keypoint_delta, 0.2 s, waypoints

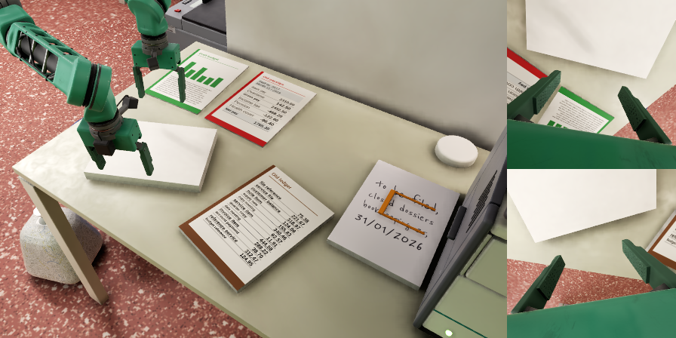R -288 688 653, 2 99 12, 99 0 -17, 104. L -245 690 921, -2 99 -12, -99 0 16, 104. Base. Camera 801, 0 73 68, 100 0 0

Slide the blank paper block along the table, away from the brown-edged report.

R500502504499501500499501500 L500501503499499499500500501 B498502501
